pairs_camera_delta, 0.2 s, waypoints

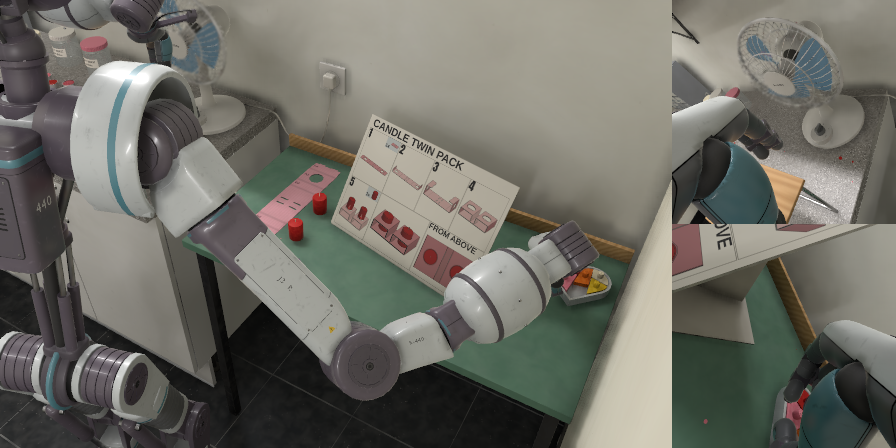R 473 124 1422, 32 68 66, -6 -68 73, 9, tips 24 37 133, 26 79 135, 8 54 93. L -395 -337 1481, 1 75 66, 28 63 -72, 119, tips 21 14 152, 30 -130 154, 6 -130 154. Base. Camera 1911, -1 -75 -66

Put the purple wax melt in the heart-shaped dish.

R: position x=-39 y=+21 z=-36 rotation rx=-0.1 ry=-7.1 rz=-6.3 grip=+1 thumb thumb_x=+0 thumb_y=+0 thumb_z=+0 index index_x=+0 index_y=+0 index_z=+0 middle middle_x=+1 middle_y=+0 middle_z=+0 | L: position x=+0 y=+0 z=+0 rotation rx=+0.1 ry=+0.0 rz=+0.0 index index_x=+0 index_y=+0 index_z=+0 middle middle_x=+0 middle_y=+0 middle_z=+0
